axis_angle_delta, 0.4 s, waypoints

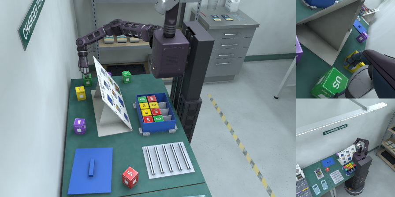R 502 -289 94, 0 3 -100, -1 100 3, 66, tips 13 0 105, 20 78 105, 5 79 106, -8 34 55, -18 32 50. Base. Camera 411 1051 998, -19 -74 -65, -98 20 6

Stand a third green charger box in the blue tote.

position: 0.0 -0.2 -2.0; rotation: 0.02 0.10 1.00 0.6; gripper: 5.3; thumb: 0.0 0.7 0.0; index: 0.0 -0.9 0.0; middle: 0.0 -0.9 0.0; ring: 0.0 0.0 0.0; little: 0.0 0.0 0.0
base: 0.0 0.0 0.0
